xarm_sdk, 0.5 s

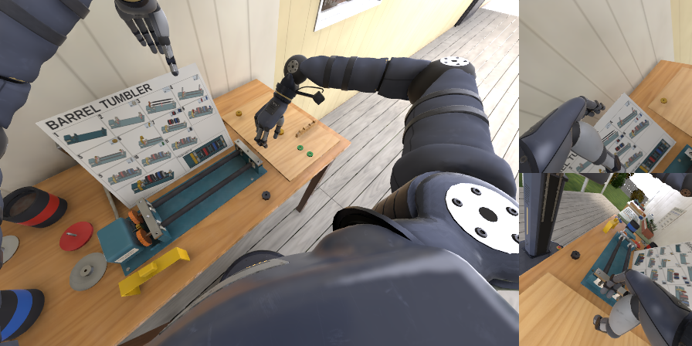R 474 -241 931, 0 1 -100, -30 95 1, 40, tips 15 19 124, 23 74 125, 6 74 125, -10 40 66, -21 39 60. L 610 -28 1180, 0 0 -100, -100 0 0, 96, tips 15 12 123, 21 -106 124, 4 -106 125, -13 -107 122, -28 -104 102. Base. Camera 112 -30 1387, 47 -22 -85, -43 -90 0
right.set_servo_cartesian([473.7, -241.0, 930.6, 179.5, 0.3, -162.6])
right.set_gripper_position(354)
right.move_thumb(15.1, 19.3, 124.0)
right.move_index(23.5, 74.1, 125.3)
right.move_middle(6.3, 74.5, 125.4)
right.move_ring(-9.8, 40.1, 66.3)
right.move_little(-20.7, 38.8, 59.6)
left.set_servo_cartesian([609.9, -27.6, 1179.6, 180.0, 0.0, -90.0])
left.set_gripper_position(850)
left.move_thumb(15.1, 12.0, 123.1)
left.move_index(21.1, -105.7, 124.2)
left.move_middle(4.0, -106.2, 125.3)
left.move_ring(-12.5, -106.9, 121.6)
left.move_little(-28.1, -104.4, 102.2)
base.move(0.0, 0.0, 0.0)

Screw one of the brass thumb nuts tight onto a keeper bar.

right.set_servo_cartesian([536.2, -331.7, 906.1, 180.0, 0.1, -162.4])
right.set_gripper_position(351)
right.move_thumb(15.1, 18.7, 124.7)
right.move_index(23.9, 73.7, 125.7)
right.move_middle(6.2, 74.1, 125.5)
right.move_ring(-9.9, 40.0, 66.1)
right.move_little(-20.8, 39.4, 59.7)
left.set_servo_cartesian([610.3, -27.3, 1179.0, 180.0, 0.0, -90.0])
